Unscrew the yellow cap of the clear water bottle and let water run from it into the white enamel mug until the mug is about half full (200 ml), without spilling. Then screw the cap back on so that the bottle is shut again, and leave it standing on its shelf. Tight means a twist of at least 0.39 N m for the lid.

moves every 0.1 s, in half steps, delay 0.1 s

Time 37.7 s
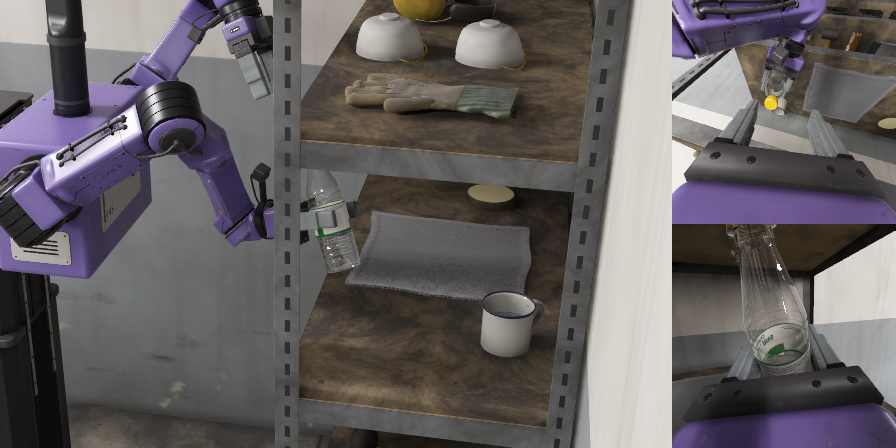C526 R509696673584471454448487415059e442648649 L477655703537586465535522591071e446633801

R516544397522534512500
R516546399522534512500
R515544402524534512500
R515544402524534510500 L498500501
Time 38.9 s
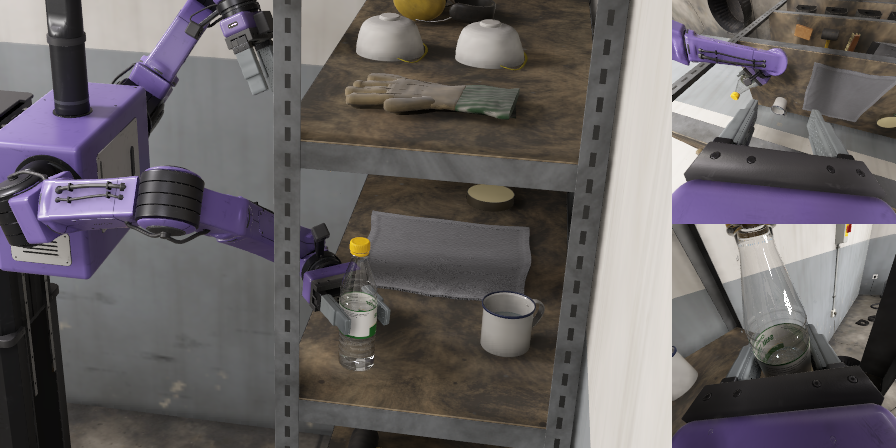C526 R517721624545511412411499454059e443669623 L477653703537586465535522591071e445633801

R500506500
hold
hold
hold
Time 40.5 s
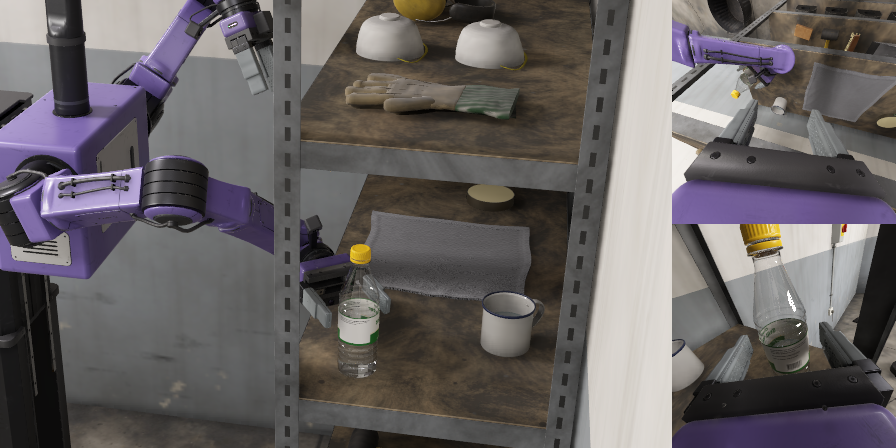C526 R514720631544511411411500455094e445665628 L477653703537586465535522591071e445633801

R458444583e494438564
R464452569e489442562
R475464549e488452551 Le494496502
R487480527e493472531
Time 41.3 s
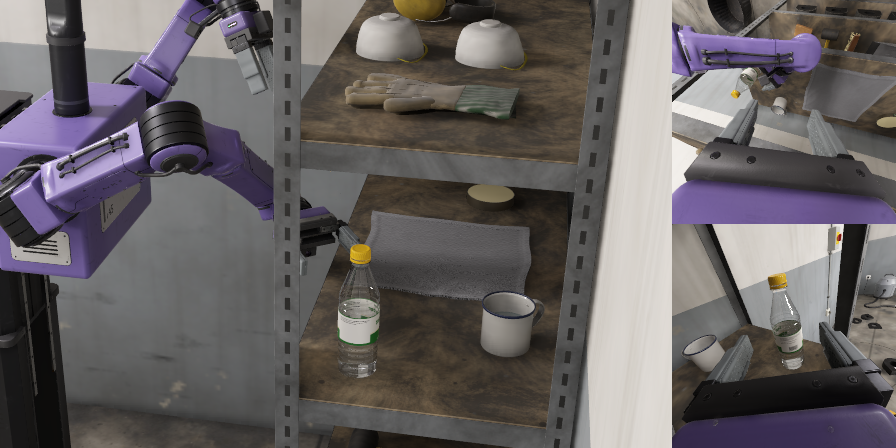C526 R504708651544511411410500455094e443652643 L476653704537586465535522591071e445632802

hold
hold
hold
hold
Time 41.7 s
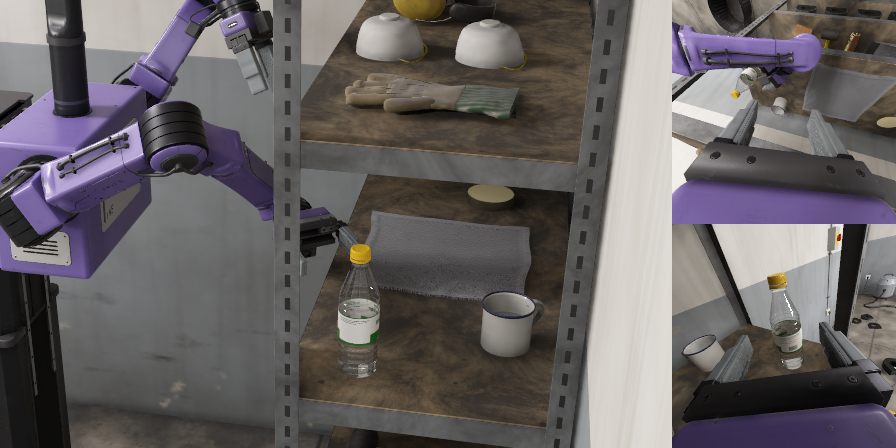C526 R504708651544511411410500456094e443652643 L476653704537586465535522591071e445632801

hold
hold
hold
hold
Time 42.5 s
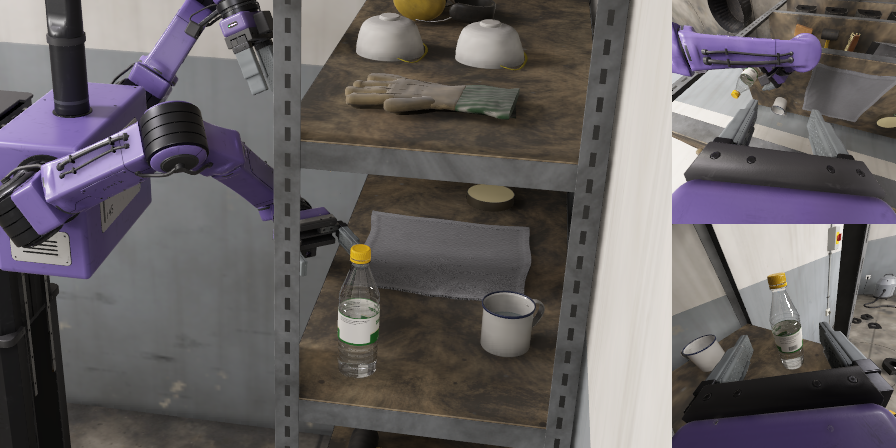C526 R504708651544511411410500456094e443652643 L477653703537586465535522591071e445632801

hold
hold
hold
hold
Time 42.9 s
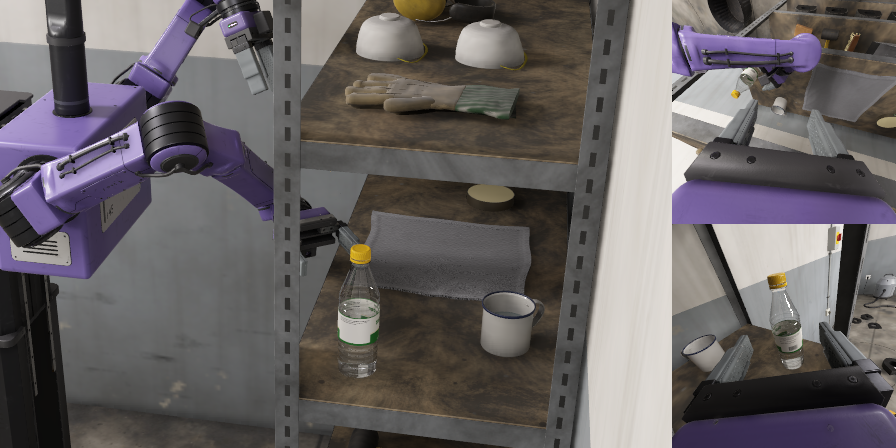C526 R504708651544511411410500456094e443652643 L477653703537586465535522591071e445632801

hold
hold
hold
hold
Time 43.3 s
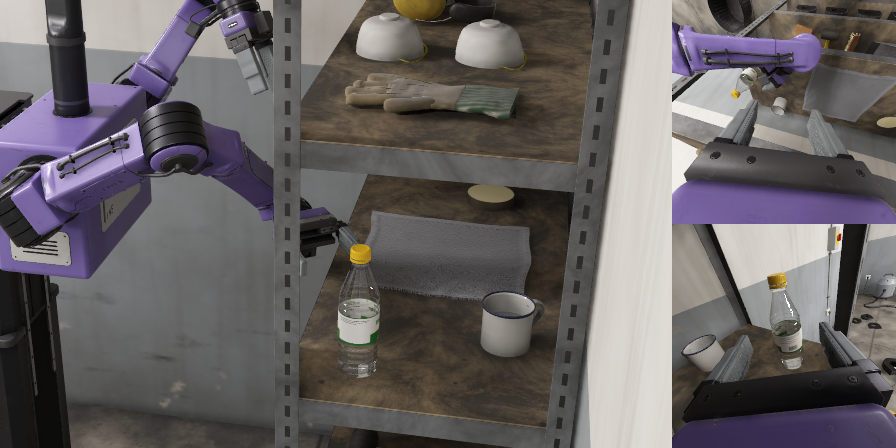C526 R504708651544511411410500456094e443652643 L477653703537586465535522591071e445632801

done
